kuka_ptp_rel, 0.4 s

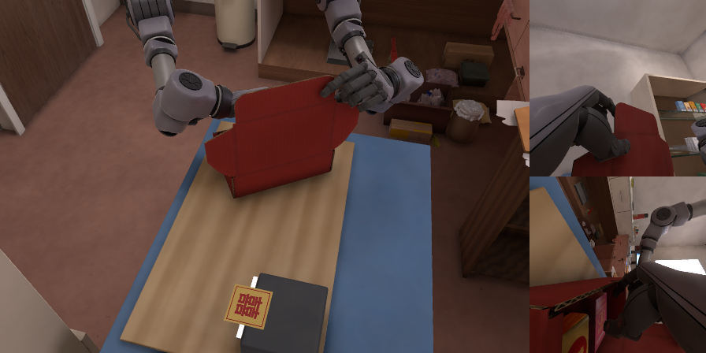R joints 4 -5 79 -122 88 27, 415 21 888, 48 57 -67, -69 72 12, 25, tips 15 18 125, 23 72 125, 5 44 74, -11 39 66, -27 38 59. L joints 5 4 70 -57 68 91, 495 88 1028, 26 -94 -23, -48 8 -87, 17, tips 15 -24 124, 22 -69 125, 5 -43 74, -11 -40 66, -27 -38 59. Torso joints 549. Base. Camera 1060 -167 1515, -64 16 -75, 24 97 0

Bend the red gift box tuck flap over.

R: PTP_REL {A1 -0.10, A2 0.02, A3 0.05, A4 0.01, A5 -0.01, A6 -0.04}
R: GRIP(26.4)
R: SET_thumb({thumb_x 0.0, thumb_y -3.5, thumb_z 0.5})
R: SET_index({index_x 1.2, index_y 8.4, index_z 0.2})
R: SET_middle({middle_x 0.0, middle_y -1.0, middle_z 1.0})
R: SET_ring({ring_x 0.0, ring_y 0.5, ring_z 1.0})
R: SET_little({little_x 0.2, little_y 0.1, little_z 1.3})
L: PTP_REL {A1 -1.30, A2 0.32, A3 3.59, A4 -2.47, A5 0.34, A6 -12.82}
L: GRIP(16.6)
